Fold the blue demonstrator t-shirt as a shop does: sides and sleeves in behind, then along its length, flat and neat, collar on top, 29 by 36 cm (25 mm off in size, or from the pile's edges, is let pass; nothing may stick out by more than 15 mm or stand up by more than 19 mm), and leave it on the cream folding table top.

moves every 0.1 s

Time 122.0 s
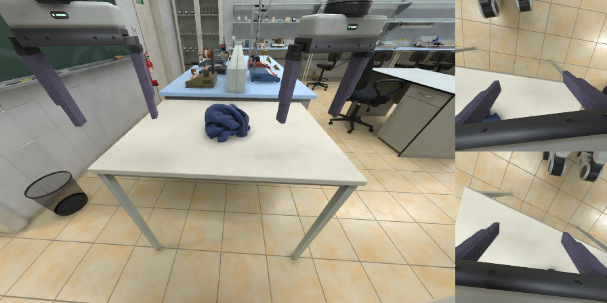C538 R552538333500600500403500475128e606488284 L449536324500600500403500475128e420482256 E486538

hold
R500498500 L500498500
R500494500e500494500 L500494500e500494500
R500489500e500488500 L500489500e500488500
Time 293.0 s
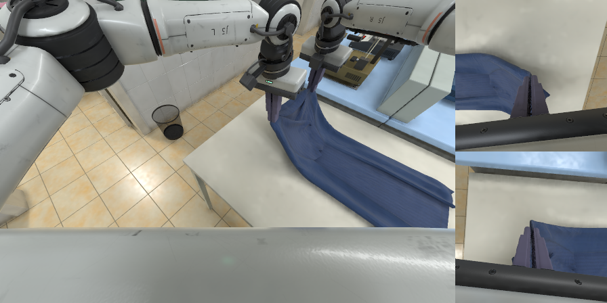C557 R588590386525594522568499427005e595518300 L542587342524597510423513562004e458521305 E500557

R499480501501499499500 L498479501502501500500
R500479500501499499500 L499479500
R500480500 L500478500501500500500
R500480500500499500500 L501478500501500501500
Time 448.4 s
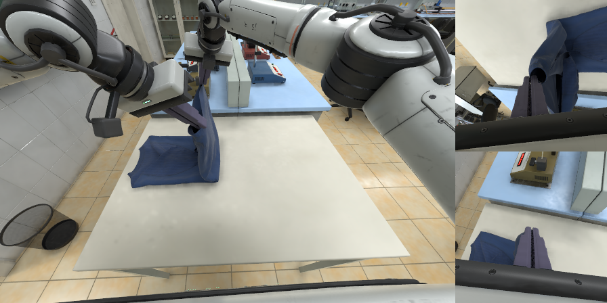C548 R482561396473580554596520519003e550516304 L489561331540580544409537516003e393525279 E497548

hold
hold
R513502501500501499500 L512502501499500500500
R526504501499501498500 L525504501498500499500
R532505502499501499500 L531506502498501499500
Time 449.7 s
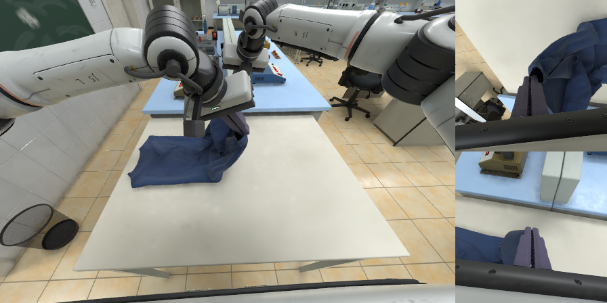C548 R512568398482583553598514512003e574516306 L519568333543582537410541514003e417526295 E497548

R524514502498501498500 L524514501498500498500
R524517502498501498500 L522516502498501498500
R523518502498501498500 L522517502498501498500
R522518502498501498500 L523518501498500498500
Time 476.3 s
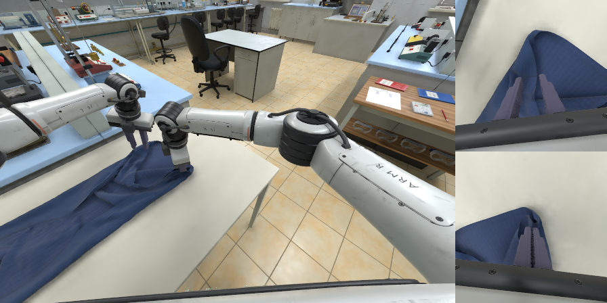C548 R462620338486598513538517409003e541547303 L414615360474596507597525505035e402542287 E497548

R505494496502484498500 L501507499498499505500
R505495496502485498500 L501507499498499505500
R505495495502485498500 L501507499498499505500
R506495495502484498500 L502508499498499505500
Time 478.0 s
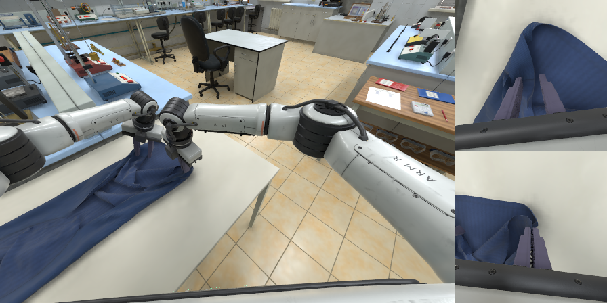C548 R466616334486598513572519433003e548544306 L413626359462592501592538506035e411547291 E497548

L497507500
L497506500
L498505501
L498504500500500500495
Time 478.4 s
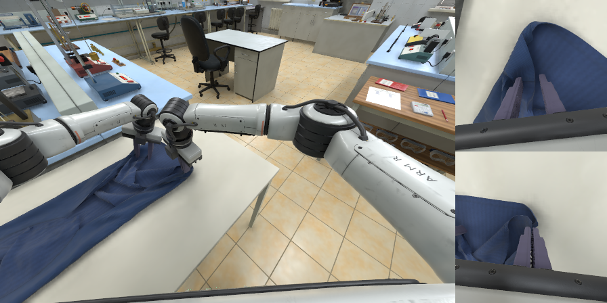C548 R466616334486598513572519433003e548544306 L412628360462592501592538506035e411548291 E497548

L498502500
L498501500500500500490
L498501500
L498501500500499500494
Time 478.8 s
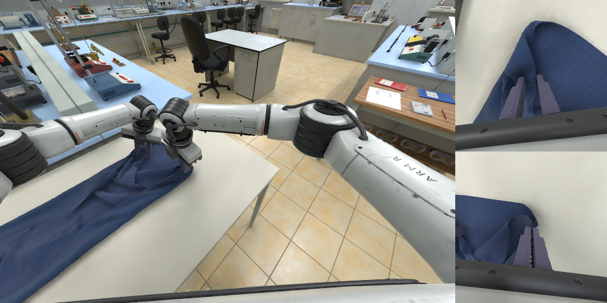C548 R466616334486598513572519433003e548544306 L412629359462593501592538506025e411548291 E497548

L498501500
L498501500500500500493
L498501500
L498501500500500500496
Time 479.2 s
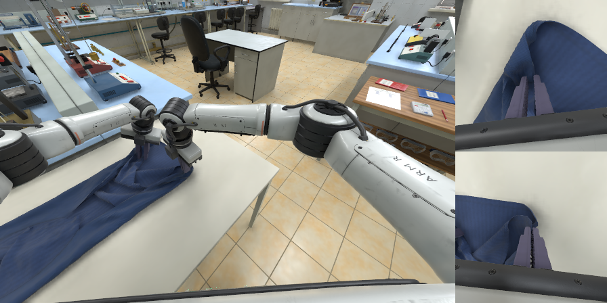C548 R466616334486598513572519433003e548544306 L411629359462592500592538506008e411549291 E497548

L498501500
L498501500500500500495
L498501500
L498501500
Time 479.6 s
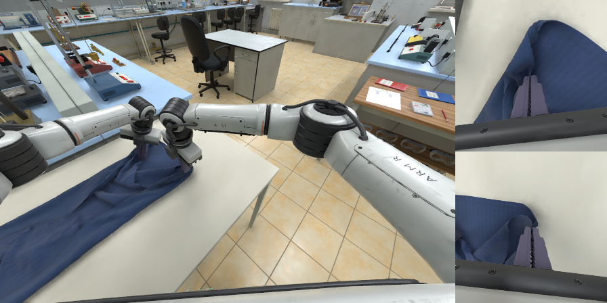C548 R466616334486598513572519433003e548544306 L410630359462592500592538507003e410549291 E497548

hold
hold
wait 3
R501499499500500499500 L499495500500502500500
R501497498 L498490500500505499500
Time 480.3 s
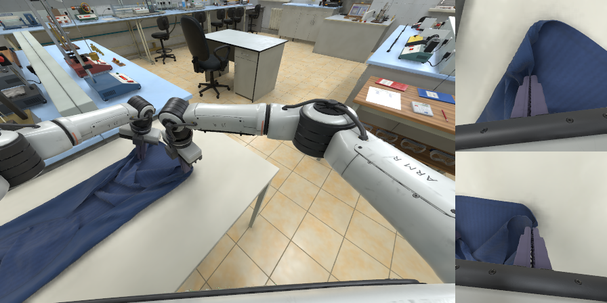C548 R466616334486598513572519433003e548543305 L409628359462593501592538504003e410549291 E497548

R501496497499500499500 L498488500500505498500
R502497498 L499489500500505498500
R502497498499500499500 L498489501501505498500
R502497498 L498489502501505498500
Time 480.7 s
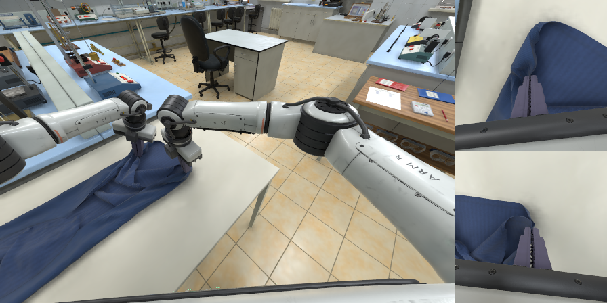C548 R467615333488599511572517433003e548542306 L408623360465594505594535498003e405546288 E497548

R501497497499500499500 L496489505500507499500
R502498497 L495489508500509500500
R502498497499499499500 L493489509500510500500
R502499496 L493488510500510500500
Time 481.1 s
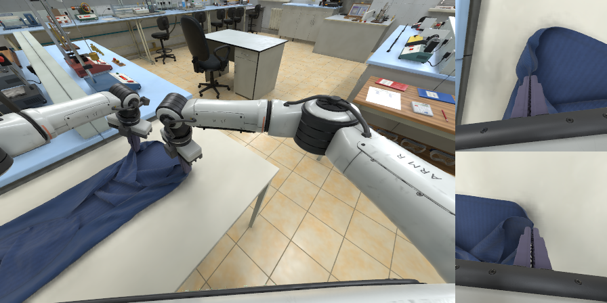C548 R468614332489599510573515433003e548542306 L406619363467594510593535485003e403543287 E497548

R502499496499500499500 L493488511500509500500
R503499496 L493489511500509500500
R503498496499500499500 L492490511501510500500
R503498496499500498500 L492490511501510500500
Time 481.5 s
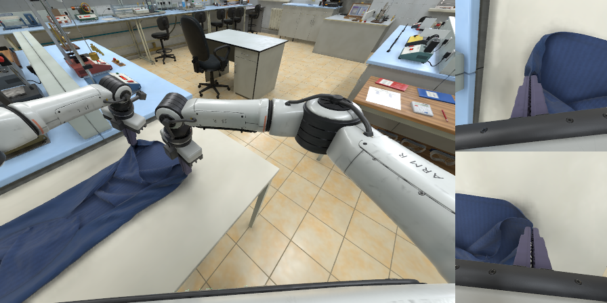C548 R469613330490599509573513433003e549541306 L403614368469594515589535471003e402541287 E497548

R502499495 L492491511500509500500
R502499495499500499500 L492493512500509500500
R503499496499500499500 L492496511501509501500
R503498496499500499500 L492498510501508502500
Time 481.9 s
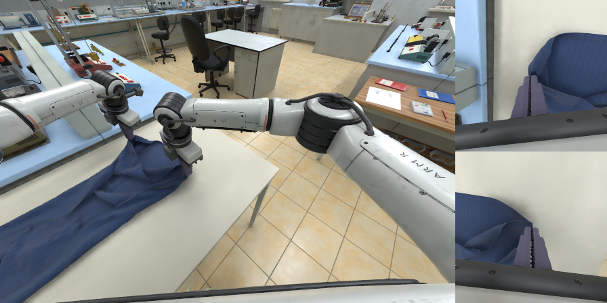C548 R470612328492599508573511433003e549541306 L399611373470593519585535460003e402540287 E497548

R502499495499500499500 L492500510501507503500
R502499495498500499500 L493500510501506503500
R503499495 L493500510500507503500
R503499495499500499500 L492500510500507503500
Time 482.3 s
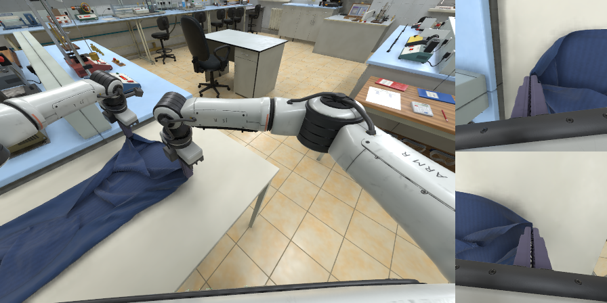C548 R471612326493600506573509432003e549541306 L396611376469592522579538453003e404540288 E497548

R503499495499500498500 L492500510501507502500
R502499494 L492500510501507502500
R502499494499500499500 L492500509501507502500
R503499495499500499500 L493500510501507503500
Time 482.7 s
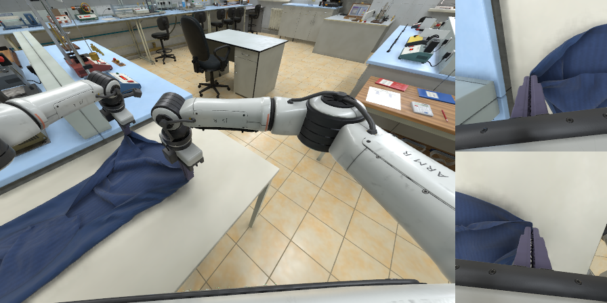C548 R472612323495600505573507432003e549540306 L392611381468591527571542444003e405541289 E497548

R503499495499500499500 L493500510501507503500
R503500495499500499500 L494500509500506502500
R502500496 L495500505500504501500
hold
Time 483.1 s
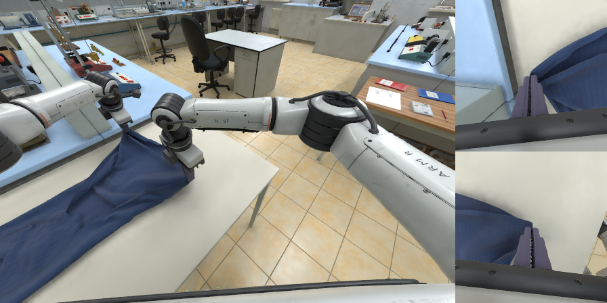C548 R473611322496600504573506432003e550540306 L390611384468590530566544439003e406541290 E497548

hold
hold
E509500
E533498
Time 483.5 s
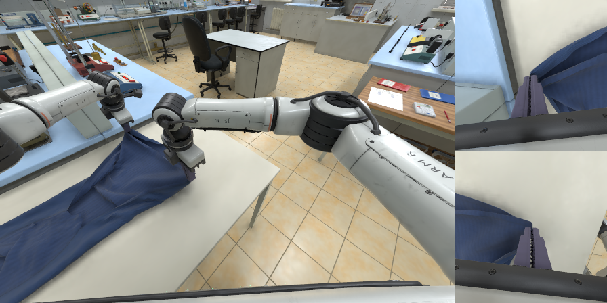C548 R475611322496600504572505431003e552540305 L393611387468590531565544438003e407541292 E498548

E565496
E593495
E607494
E601494
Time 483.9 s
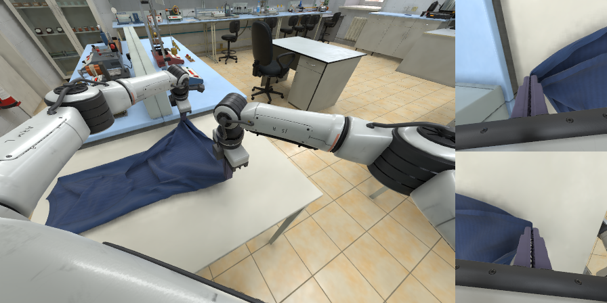C547 R511612327498600505540505409003e576540283 L459612417482590540536544418003e437542324 E520547

E576495
hold
hold
hold
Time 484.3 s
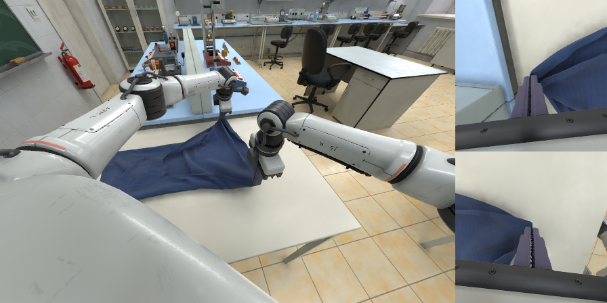C546 R530612324499600505521505402003e585541267 L498612423491590543519544412003e457542336 E532546

hold
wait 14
R501500501 L501500500500499500500
R503501502 L504500498500495498500
R505501504501500500500 L508500497500491496500
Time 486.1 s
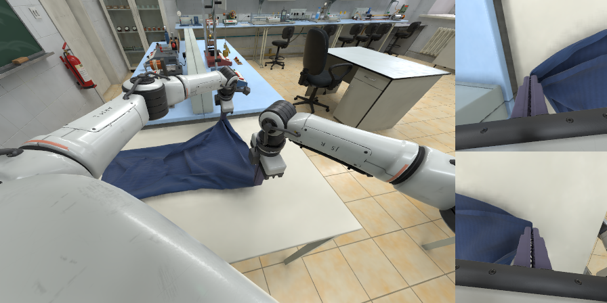C546 R531612324499600505521505402003e585541267 L499612423491590543522544413003e458542336 E532546

R507502505502500500500 L510500496500489495500
R507502506502499500500 L510501496500489494500
R507502506502500501500 L509500496500489494500
R506501506 L509500496500489494500
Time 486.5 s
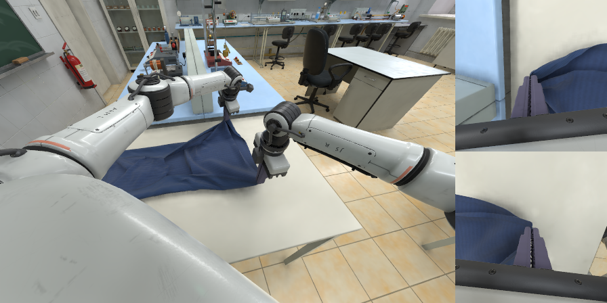C546 R534613327498600508521508403003e587541266 L503612421491591541540541418003e462542336 E532546

R506500506502500500500 L509500496500488495500
R506500506 L508500496500488495500
R505500506502500500500 L508500496500487494500
R504500507502500501500 L508500495501486494500
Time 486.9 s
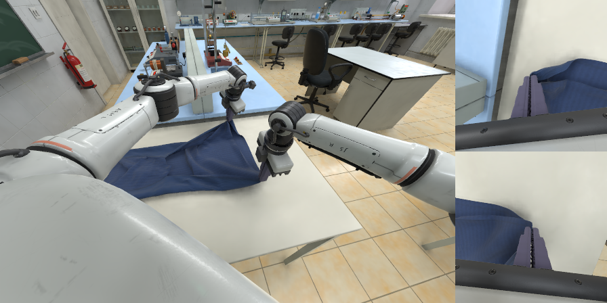C546 R536613329498599510521510403003e588541266 L506612419491591540556537426003e465542335 E532546

R504500508503500501500 L508500494501486494500
R504500508 L508500494500486494500
R504499508502500500500 L508500494500486493500
R503499509503500500500 L508500495500485493500
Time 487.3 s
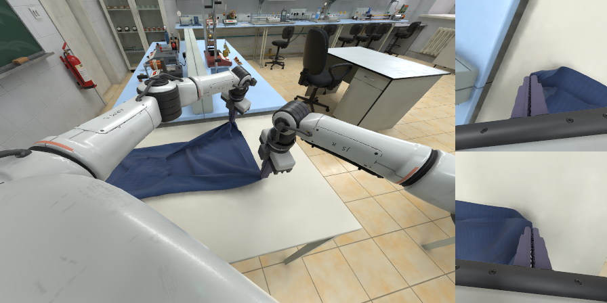C546 R538613333497599514521514403003e588542266 L510612417492592538576531442003e466542335 E532546

R503499509503500500500 L507500495500485494500
R503499508502500501500 L507500494500486494500
R502500507502499501500 L507500494500487494500
R502500507502500500500 L506500494500487495500
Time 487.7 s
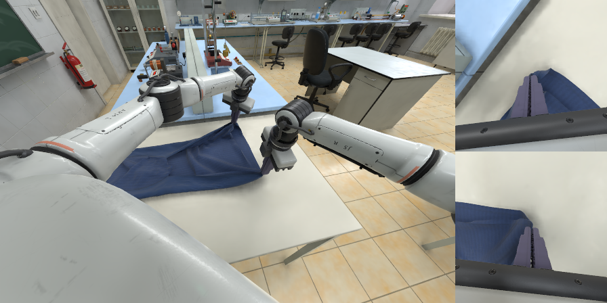C546 R539613336496598517521517404003e588542265 L513612414492593537588524459003e468543335 E532546

R502500507502500500500 L506500494500487495500
R502500507502500500500 L505500494500487495500
R501500507502500500500 L505500494500488495500
R501500508502500501500 L505500494500488495500
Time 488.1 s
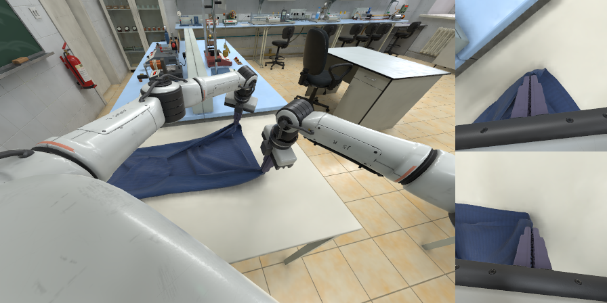C546 R540613339496598520521520404003e588542266 L516612412492593535596517477003e469543334 E532546

R501500508502500501500 L505500495500487495500
R501500507502500500500 L505500495500487495500
R501500507502500500500 L505500494500487495500
R501500507502500500500 L504500494500488495500
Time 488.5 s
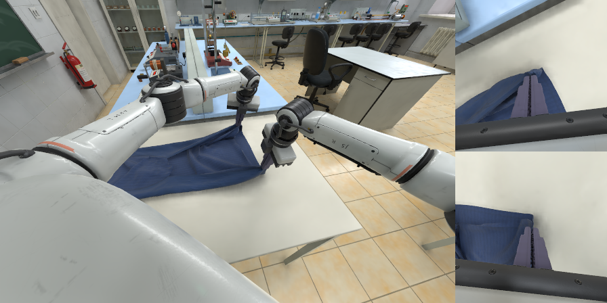C546 R541613343495597523521523405003e587542266 L518612409493594534600508499003e469543334 E532546

L503500497500493497500
R500500501
hold
hold
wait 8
